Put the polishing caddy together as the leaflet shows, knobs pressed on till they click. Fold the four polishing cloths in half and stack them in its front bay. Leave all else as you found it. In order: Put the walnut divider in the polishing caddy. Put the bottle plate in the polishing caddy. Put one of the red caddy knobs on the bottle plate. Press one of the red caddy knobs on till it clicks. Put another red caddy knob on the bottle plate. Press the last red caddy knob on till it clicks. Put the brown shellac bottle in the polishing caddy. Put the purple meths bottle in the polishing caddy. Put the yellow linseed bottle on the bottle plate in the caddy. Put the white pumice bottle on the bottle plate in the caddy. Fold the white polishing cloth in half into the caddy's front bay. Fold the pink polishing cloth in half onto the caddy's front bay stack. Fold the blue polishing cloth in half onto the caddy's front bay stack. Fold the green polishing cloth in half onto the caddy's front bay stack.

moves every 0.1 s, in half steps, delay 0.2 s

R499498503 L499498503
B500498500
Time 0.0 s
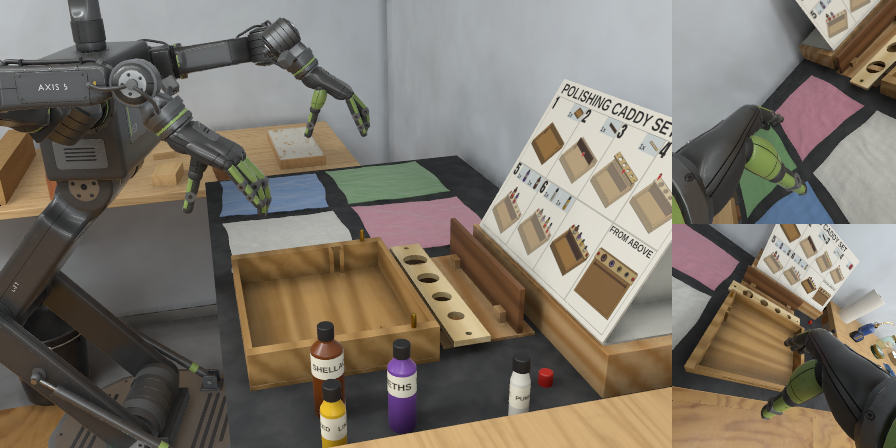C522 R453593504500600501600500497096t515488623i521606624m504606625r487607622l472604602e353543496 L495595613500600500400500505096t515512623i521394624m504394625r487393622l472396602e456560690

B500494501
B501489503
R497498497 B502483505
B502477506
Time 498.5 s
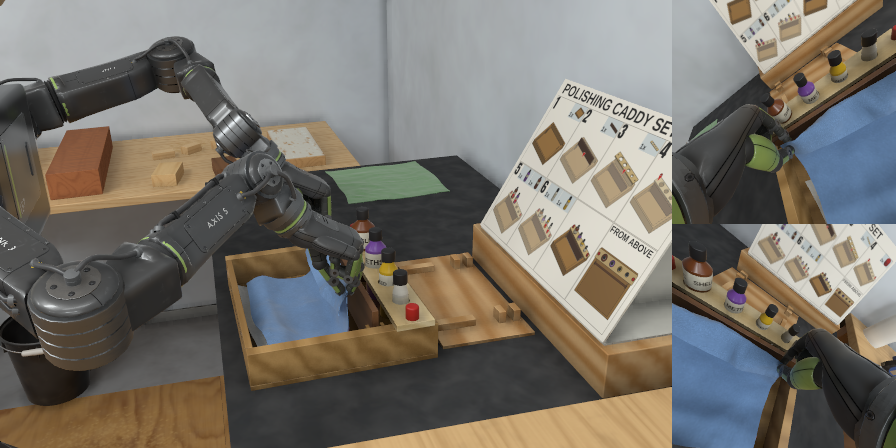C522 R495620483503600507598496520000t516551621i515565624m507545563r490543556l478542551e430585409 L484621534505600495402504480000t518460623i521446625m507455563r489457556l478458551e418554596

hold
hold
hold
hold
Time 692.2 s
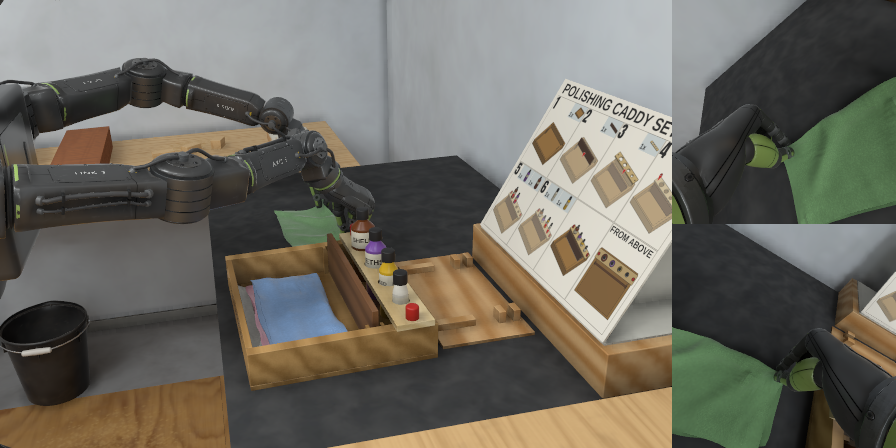C522 R499635575488597521597507524000t515538626i517551626m507545563r490543556l478542551e438582494 L486638622493599492403491476000t515461625i516447626m506455563r490457556l478458551e392567628

R489486494 L491482495
R489484494 L491478495
R488480492499498498500 L489476494502500499500
R484478494 L486476493
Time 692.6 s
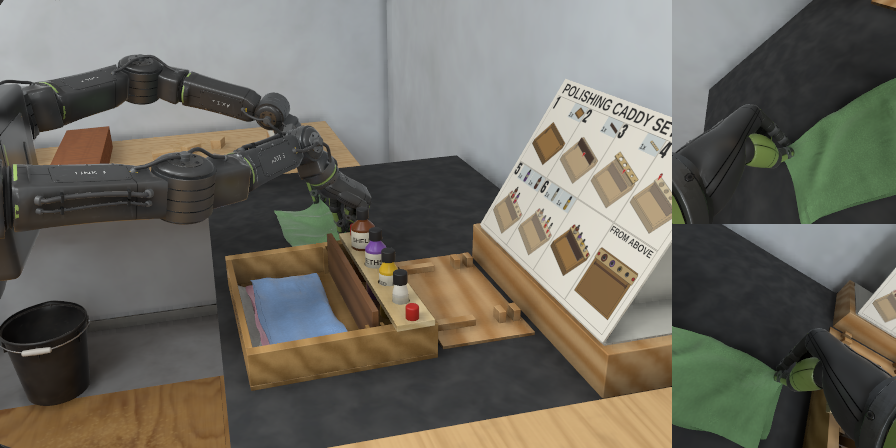C522 R497633575488597521597507524000t515538626i517551626m507545563r490543556l478542551e440581491 L485634622494599492403492476000t515461625i516447626m506455563r490457556l478458551e390565629

R482478494 L484472494499500498500
R482476494 L484470494
R480470493499500498500 L482468493501500497500
R475466493 L480464493
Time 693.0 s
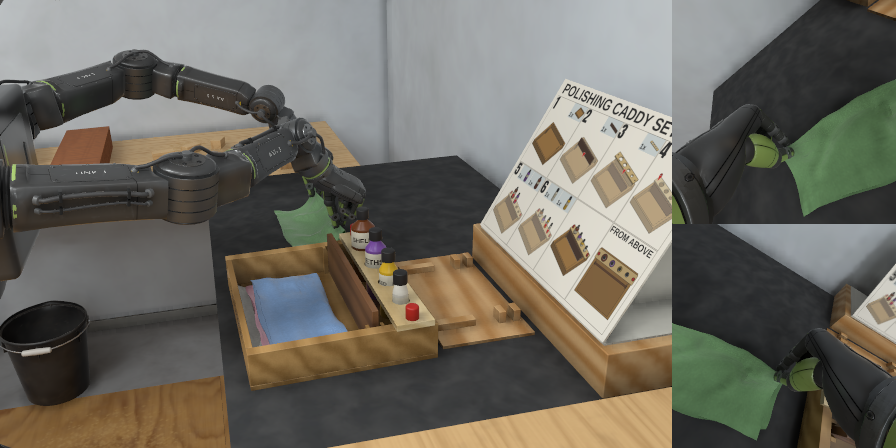C522 R495629574489597520597506525000t515538626i517551626m507545563r490543556l478542551e442579487 L482629621495600492403493476000t515461625i516447626m506455563r490457556l478458551e386562631

R475466491499500498500 L477462492
R473464492499500498500 L476460491501500497500
R473462492499500498500 L475462491
R473460492499500498500 L473460492499500498500e473480509
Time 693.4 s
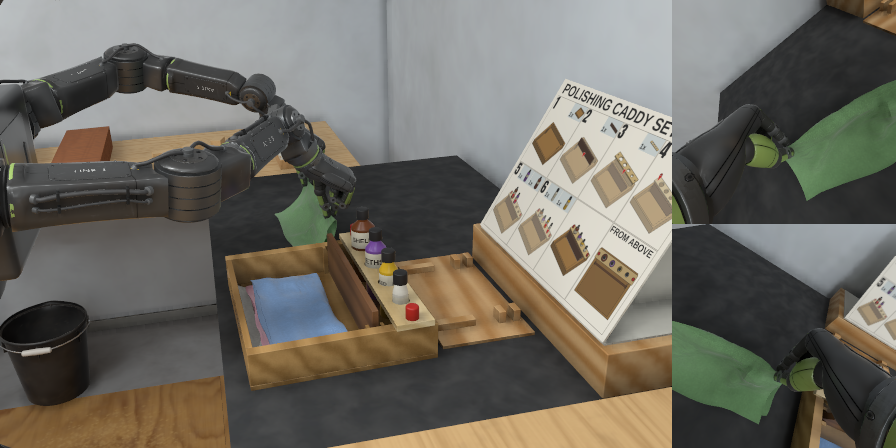C522 R490622573491598520597504525000t515538626i517551626m507545563r490543556l478542551e444576483 L478622620496600493403494475000t515461625i516447626m506455563r490457556l478458551e381559634

R472462490499500498500 L475460491499500498500e475482508
R472462490499500498500 L475462491501500497500
R473464492497500499500 L476464489
R475466491497500499500e502476495 L476466491
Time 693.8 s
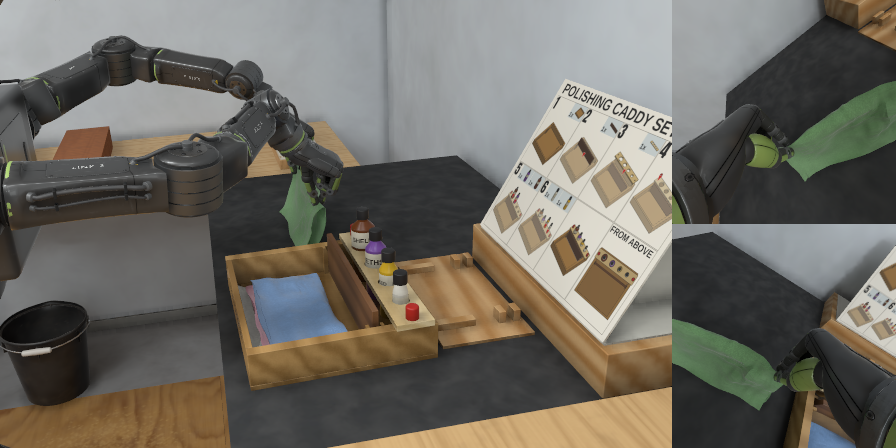C522 R484615571492598519597503524000t515538626i517551626m507545563r490543556l478542551e445573480 L473614619498600493403497475000t515461625i516447626m506455563r490457556l478458551e375556636

R476468491499500498500 L478468490499500498500
R478470490499500498500 L478470490
R479472492 L481470491
R479474492499500498500 L482472493502500499500
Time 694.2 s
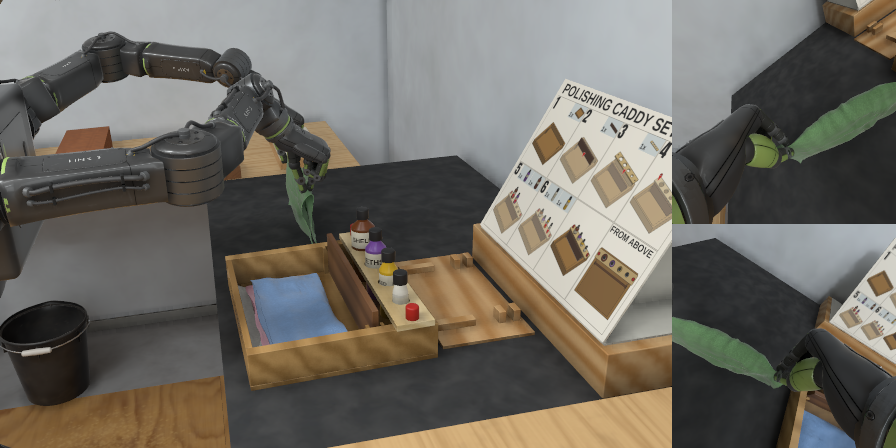C522 R479608570494598518597502524000t515538626i517551626m507545563r490543556l478542551e446568478 L468608617500600493403498475000t515461625i516447626m506455563r490457556l478458551e370555638

R482476493 L483476490
R483476492 L485478491
R486478493 L486480493
R486482493497500499500 L486482493
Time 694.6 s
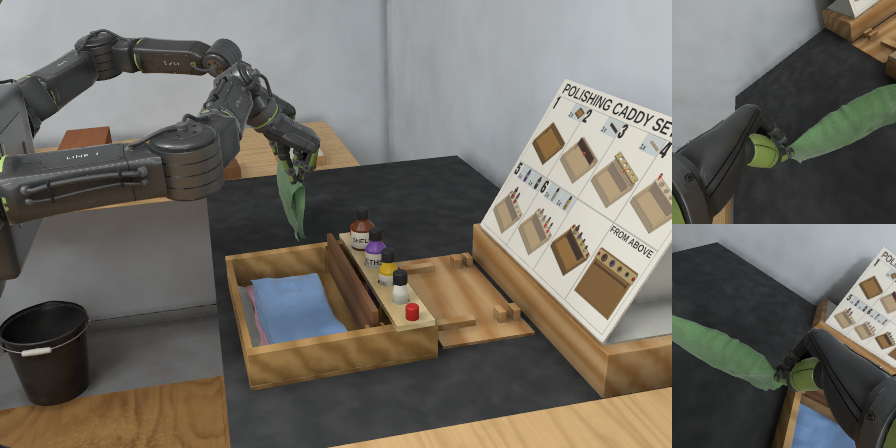C522 R475603569495598517597501524000t515538626i517551626m507545563r490543556l478542551e446566477 L464603616500600494403499475000t515461625i516447626m506455563r490457556l478458551e368554638

R487484495 L488484492499502498500
R488486497 L491486493
L494490496
R498496494
